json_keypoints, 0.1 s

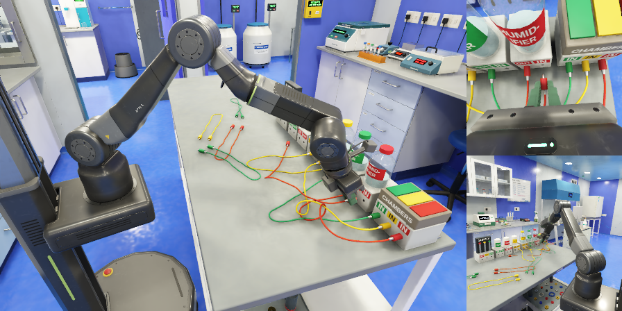R 653 -442 53, 46 -9 -88, -19 -98 0, 13. Base. Camera 125 -812 547, 37 77 -53, 90 -44 -2
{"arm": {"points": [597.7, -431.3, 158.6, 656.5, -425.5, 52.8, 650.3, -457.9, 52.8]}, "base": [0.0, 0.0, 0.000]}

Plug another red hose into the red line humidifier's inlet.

{"arm": {"points": [601.6, -431.8, 157.5, 659.2, -432.4, 51.7, 655.4, -452.1, 51.7]}, "base": [0.1, 0.0, 0.000]}
